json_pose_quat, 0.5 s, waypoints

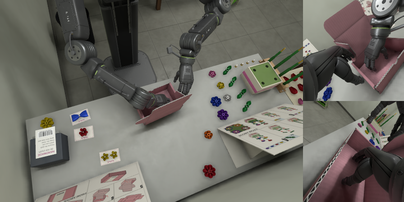R 541 12 794, 0 1 -100, -1 100 1, 64, tips 15 -1 104, 17 75 106, 3 75 105, -11 77 102, -23 79 90. L 527 97 899, 13 -23 -97, -96 23 -18, 65, tips 12 0 104, 17 -78 106, 3 -78 105, -11 -79 102, -23 -79 90. Base. Camera 794 -175 1584, -32 19 -93, 34 94 7
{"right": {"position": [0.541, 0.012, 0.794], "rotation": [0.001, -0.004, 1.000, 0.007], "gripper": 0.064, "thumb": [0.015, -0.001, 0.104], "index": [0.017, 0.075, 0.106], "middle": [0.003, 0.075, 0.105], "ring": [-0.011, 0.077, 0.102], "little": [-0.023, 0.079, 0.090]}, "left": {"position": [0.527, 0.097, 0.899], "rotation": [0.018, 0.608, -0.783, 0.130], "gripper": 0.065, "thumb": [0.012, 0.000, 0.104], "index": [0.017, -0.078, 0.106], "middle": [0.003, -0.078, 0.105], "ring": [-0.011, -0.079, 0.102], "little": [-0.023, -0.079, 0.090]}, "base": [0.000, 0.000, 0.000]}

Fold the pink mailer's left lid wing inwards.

{"right": {"position": [0.540, 0.010, 0.782], "rotation": [-0.001, -0.005, 1.000, 0.009], "gripper": 0.049, "thumb": [0.013, 0.009, 0.105], "index": [0.018, 0.072, 0.106], "middle": [0.003, 0.074, 0.105], "little": [-0.023, 0.079, 0.091]}, "left": {"position": [0.573, 0.070, 0.907], "rotation": [-0.011, 0.672, -0.740, 0.018], "gripper": 0.079, "thumb": [0.012, 0.005, 0.104], "index": [0.019, -0.090, 0.103], "middle": [0.003, -0.083, 0.105], "ring": [-0.011, -0.084, 0.102], "little": [-0.023, -0.084, 0.088]}}
